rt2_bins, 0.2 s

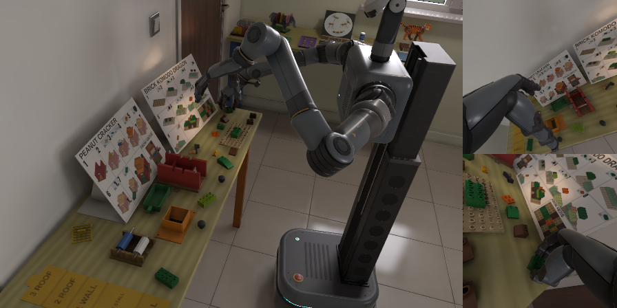R 566 -399 21, 0 0 -100, 88 48 0, 30, tips 17 24 124, 26 70 125, 6 70 125, -13 40 66. L 543 246 423, 0 0 -100, -100 0 0, 96, tips 17 13 122, 29 -106 123, 6 -107 125, -18 -107 121. Camera 424 1286 977, 5 -81 -59, -99 -12 7

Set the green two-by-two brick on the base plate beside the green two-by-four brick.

0 128 128 128 128 128 128 218 128 131 127 128 128 127 128 128 127 128 128 128 128 128 128 128 128 128 0 128 128 128 128 128 128 128 128 128 128 128 128
